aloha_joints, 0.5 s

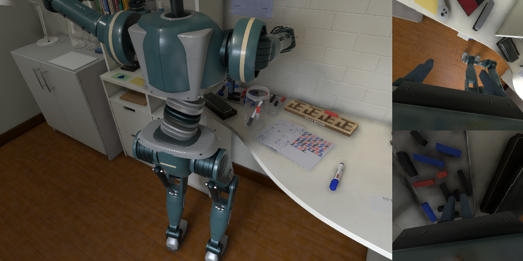R joints 79 13 -110 73 85 -65 163, 490 -46 50, 1 0 -100, -99 16 -1, 15. L joints -1 112 14 128 -65 87 -140, 313 337 354, 0 0 -100, 0 -100 0, 110. Torso joints 417. Base. Camera -684 -364 756, 71 33 -63, 38 -92 -5
[-0.011, 1.952, 0.245, 2.227, -1.131, 1.514, -2.448, 1.00, 1.373, 0.223, -1.922, 1.275, 1.484, -1.139, 2.842, 0.14, 0.417, 0.000, 0.000, 0.000]

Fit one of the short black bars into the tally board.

[-0.011, 1.952, 0.245, 2.227, -1.131, 1.514, -2.448, 1.00, 1.324, 0.197, -1.926, 1.206, 1.467, -1.111, 2.796, 0.14, 0.417, 0.000, 0.000, 0.000]
